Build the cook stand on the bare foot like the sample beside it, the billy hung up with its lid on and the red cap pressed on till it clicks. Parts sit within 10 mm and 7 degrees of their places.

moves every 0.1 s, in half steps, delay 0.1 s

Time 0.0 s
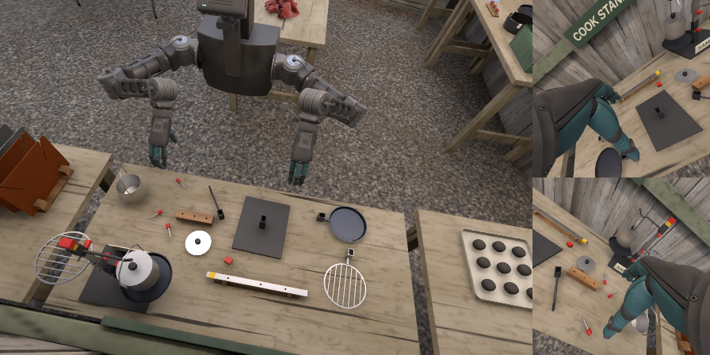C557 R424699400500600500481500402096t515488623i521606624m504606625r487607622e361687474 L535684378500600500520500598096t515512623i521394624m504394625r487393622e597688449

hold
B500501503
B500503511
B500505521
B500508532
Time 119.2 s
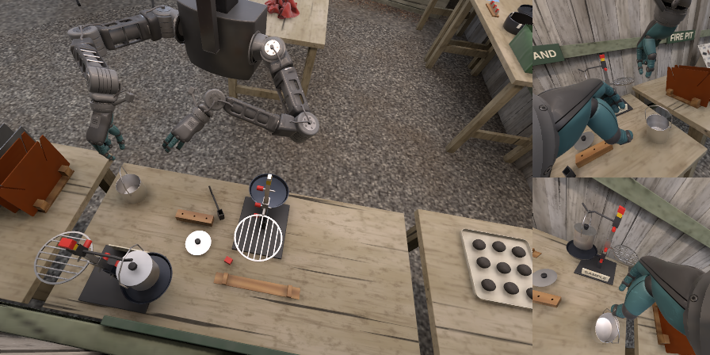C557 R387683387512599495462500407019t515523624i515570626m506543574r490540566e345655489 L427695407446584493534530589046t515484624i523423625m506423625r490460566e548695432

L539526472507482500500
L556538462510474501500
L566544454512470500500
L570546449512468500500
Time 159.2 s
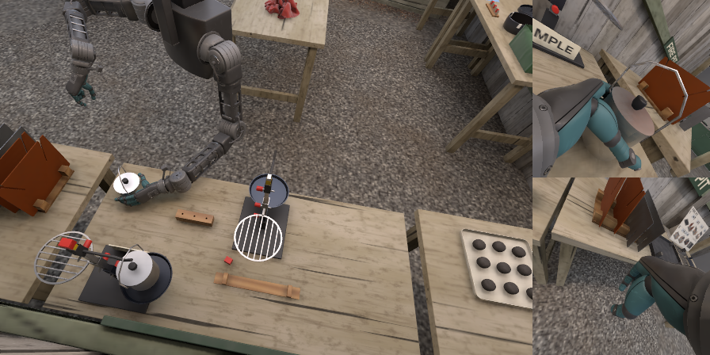C557 R312724488500599516438512422019t515523624i515570626m506543574r490540566e296667585 L372752393412524541542500591096t515523617i521385619m504402625r487403621e476741470

Lm500505500r500501500
Lt500499500i500503501m500501500r500497500
Lt500490503i500508503m500502500
Lt500482506i500512504m500505500
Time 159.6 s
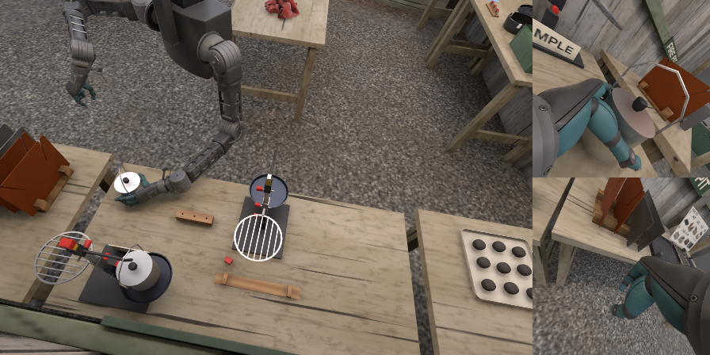C557 R312724488500599516438512422019t515523624i515570626m506543574r490540566e296667585 L372752393412524541542500591096t515520618i521389621m504404625r487402621e476741470

Lt500478506i500513504m500509500
Lt500485504m500510500
Lt500482504i500511504m500519498r500505501
Lm500521498
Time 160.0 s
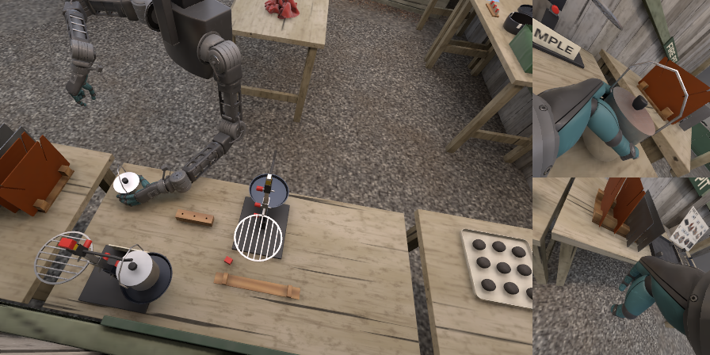C557 R312724488500599516438512422019t515523624i515570626m506543574r490540566e296667585 L372752393412524541542500591093t515510622i520400624m504404625r487402621e476741470

Lt499482503
Lt499480503m500519498
Lt498481503
hold
L500488500
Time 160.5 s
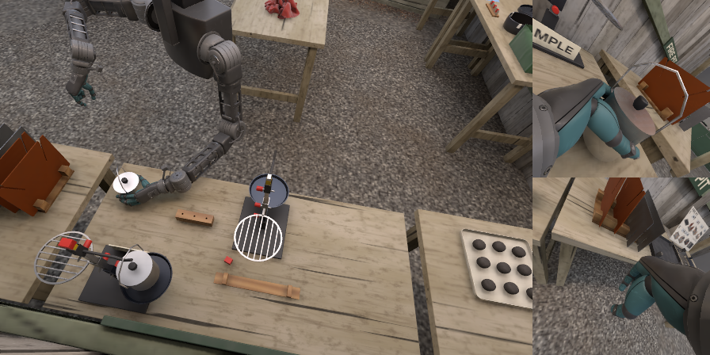C557 R312724488500599516438512422019t515523624i515570626m506543574r490540566e296667585 L372752393412524541542501591095t516511623i521399625m504404626r487404622e476741470

L501464502
L510444501499498498500
L526436501500496500500t497482503i500510503r501503500
L547444504500492500500
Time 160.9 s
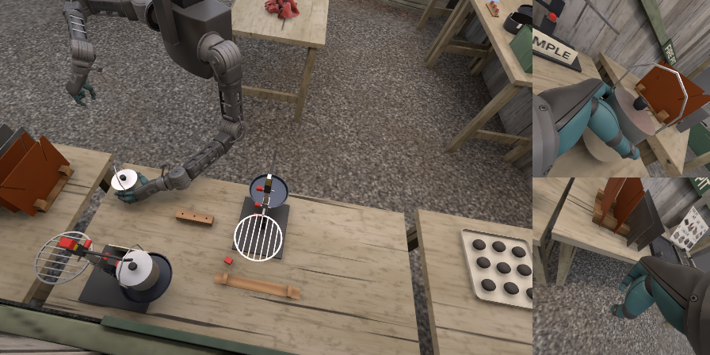C557 R312724488500599516438512422019t515523624i515570626m506543574r490540566e296667585 L373743393412525540541500591095t516511623i521398625m504404626r487404622e480741469

L566460509500486500500
L580472513500484500500t498482503i500514504
L586476511500484500500
L588476510501484502500
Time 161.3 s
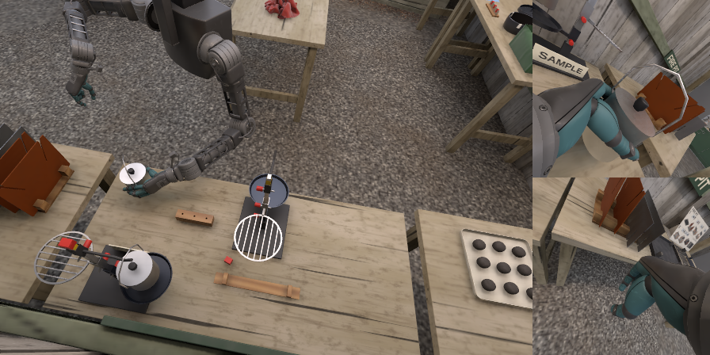C557 R312724488500599516438512422019t515523624i515570626m506543574r490540566e296667585 L388735395408525531532500595096t514512622i521396625m504405626r487404621e492740478

L586478511501484502500
L584478512500484500500
L584478512500484500500t499483503m501519499e533488559
L585478510500484500500
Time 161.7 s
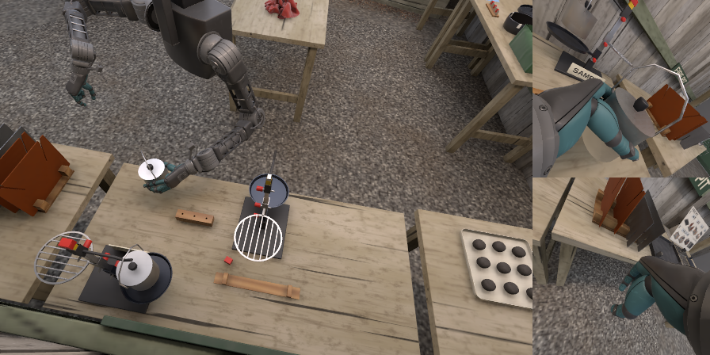C557 R312724488500599516438512422019t515523624i515570626m506543574r490540566e296667585 L407730397405525519519500598096t514512622i521397625m504405626r487404621e501738491

L585478510500484500500
L586478511500484500500e550470552
L586478511498484501500e558460549
L586478511498484501500e550460552
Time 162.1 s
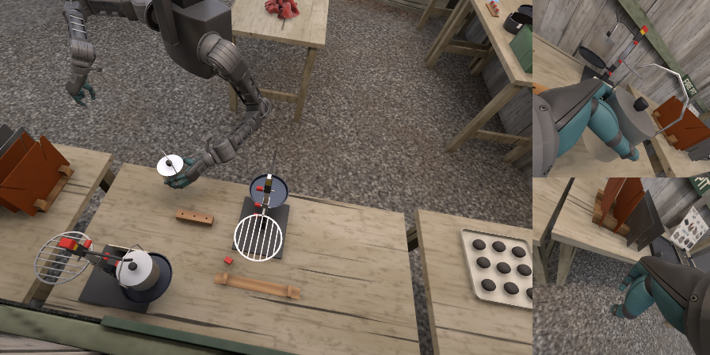C557 R312724488500599515438512422019t515523624i515570626m506543574r490540566e296667585 L426726399403525507507500600096t514512622i521397625m504405626r487404621e511732503

L586478511500484500500e553452550
L584478512501482502500e544454550
L583478511500482500500t500483503i499512503r500504501e521464555
L583478511500484500500
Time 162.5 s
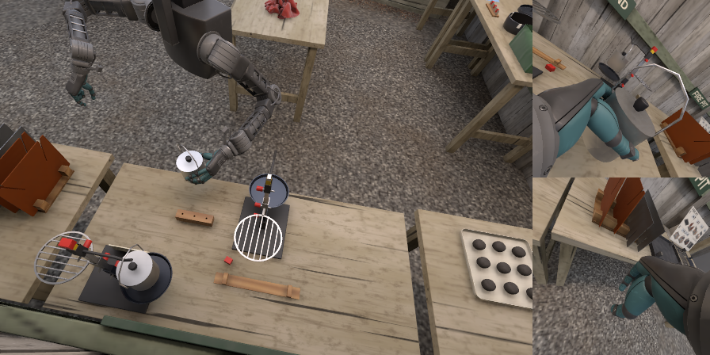C557 R312724488500599516438512422019t515523624i515570626m506543574r490540566e296667585 L444721401403525494494500600096t514512622i521397625m504405626r487404622e519723515

L583478511500484500500
L586478511500484500500
L586478511500484500500r500502500
L586478511500482500500
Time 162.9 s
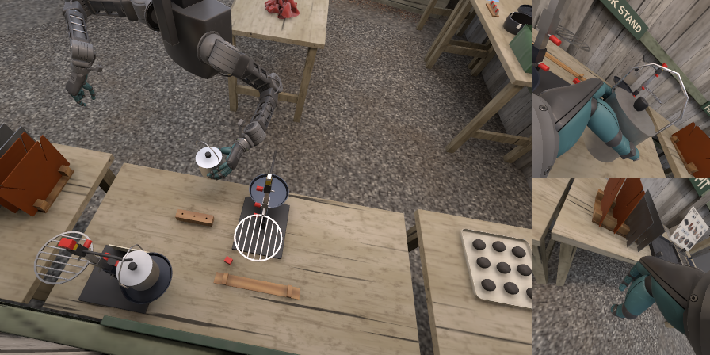C557 R312724488500599516438512422019t515523624i515570626m506543574r490540566e296667585 L463716403405525482482500598096t515512622i520396625m504405626r487404622e519717526

L583478511501482502500
L583478511498484501500
L586480511498484501500
L584478512500484500500e498480527
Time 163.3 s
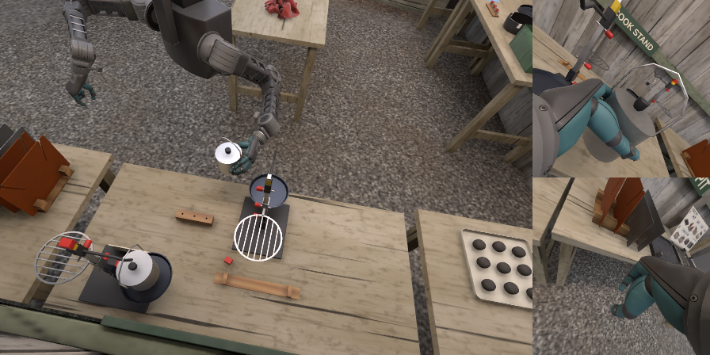C557 R312724488500599516438512422019t515523624i515570626m506543574r490540566e296667585 L482712405408525470469501595096t515512622i520396625m504405626r487404622e516714533

L583478511500482500500e515462528
L585478510500482500500e506474522
L586478511500484500500t498483503i500514503r501503501
L583478511500484500500
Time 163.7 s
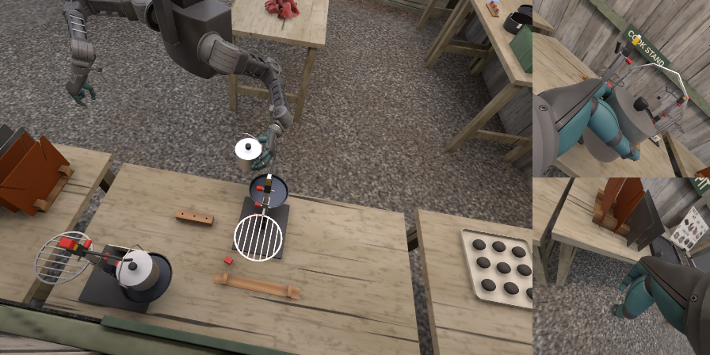C557 R313724488500599516438512422019t515523624i515570626m506543574r490540566e296667585 L501707408413525458457501590096t515512622i520396625m504405626r487404622e516709538

L583478511500482500500
L573484498500484500500i500509502
L554498477500488500500e509516476
L530506461500492500500e503536458
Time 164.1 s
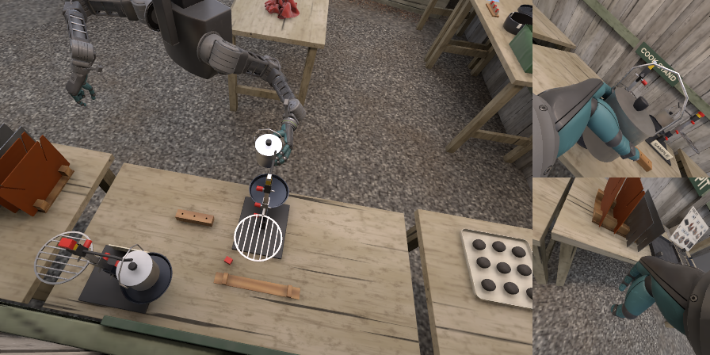C557 R312724488500599516438512422019t515523624i515570626m506543574r490540566e296667585 L517704408418525448447500585095t515512622i521399626m504405626r487404622e517710537

L508510455e498542454
L497510467e497532464
L496506486e498514485
hold
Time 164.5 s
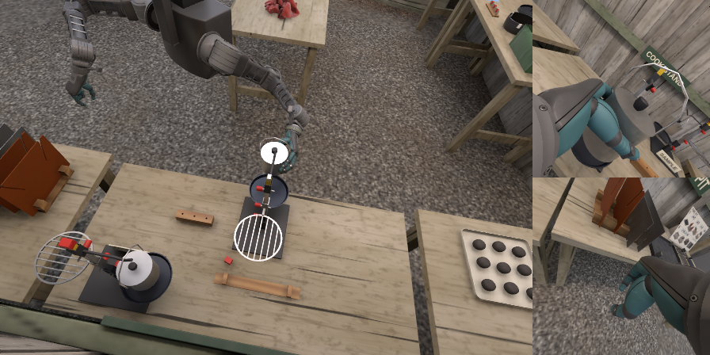C557 R312724488500599516438512422019t515523624i515570626m506543574r490540566e296667585 L519706400419525446445500583095t515512622i521399625m504405626r487404622e517716530

hold
hold
L498504480498498504500
L496508463494498506500
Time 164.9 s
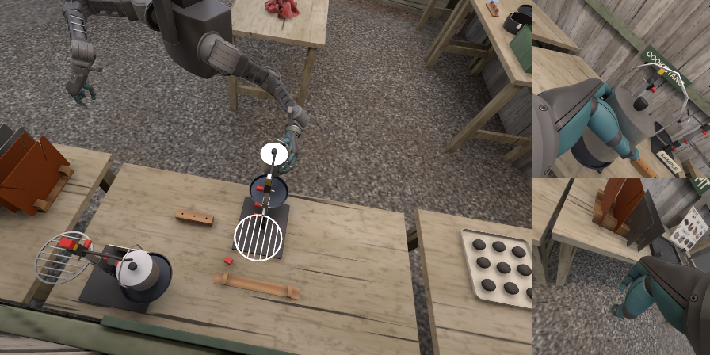C557 R312724488500599516438512422019t515523624i515570626m506543574r490540566e296667585 L519706400419525446444500583095t515512622i521399625m504405626r487404622e517717529

L496510454494498506500
L495514456496498505500
L496520465498498504500
L495524473
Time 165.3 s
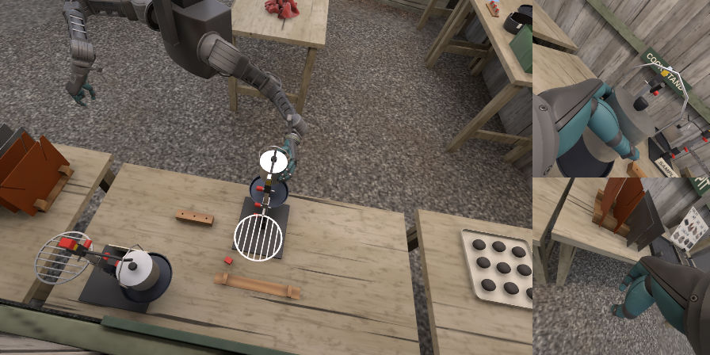C557 R312724488500599515438512422019t515523624i515570626m506543574r490540566e296667585 L518709390419519444443501582095t515512622i521399625m504405626r487404622e518721521

L497526479
L498526485
L499522494
L499518498500500500500
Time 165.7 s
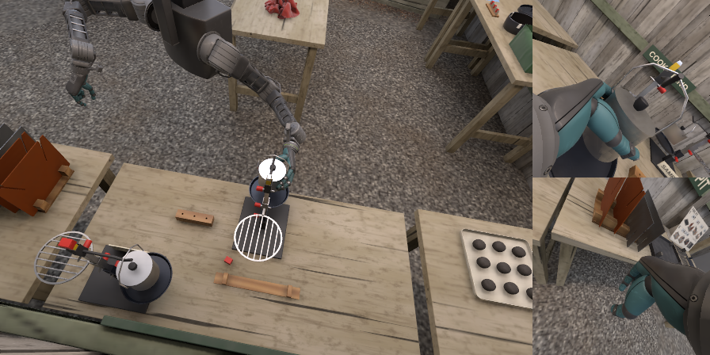C557 R312724488500599516438512422019t515523624i515570626m506543574r490540566e296667585 L518714386419519444443501582095t515512622i521399625m504405626r487404622e516723518

L500514500
L502512499
L502508499
hold
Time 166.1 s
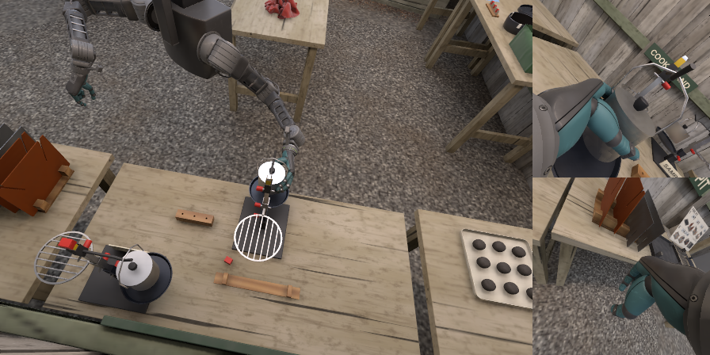C557 R312724488500599516438512422019t515523624i515570626m506543574r490540566e296667585 L518717386419518444443501582095t515512622i521399625m504405626r487404622e515725518

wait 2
Lt498487503i500506502m501515500r500502500
Lt499496501i500502501m500505500r500501500
Lt500501499i500501500m500499500r500499500
Lt500502498i500501500m500497499r500497500
Lt500505498i500499500m500495500r500495500
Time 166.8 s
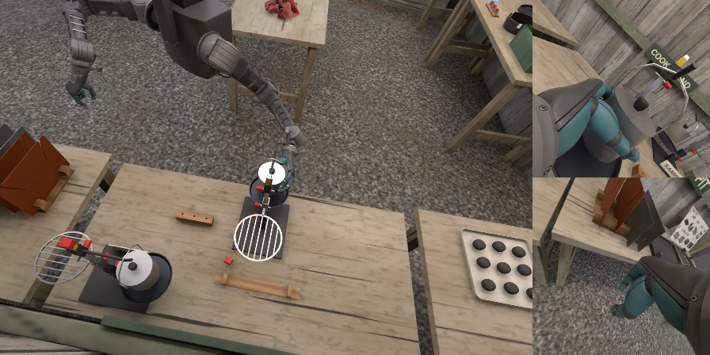C557 R312724488500599516438512422019t515523624i515570626m506543574r490540566e296667585 L518717386419518444443501582096t516514621i521396625m504404626r487403622e515724518

Lt499510494i500487492m500482494r500485495
Lt500513492i500484490m500483494r500486495
Lt497507495i500489493m500488495r500487495
Lt501498501i500497499
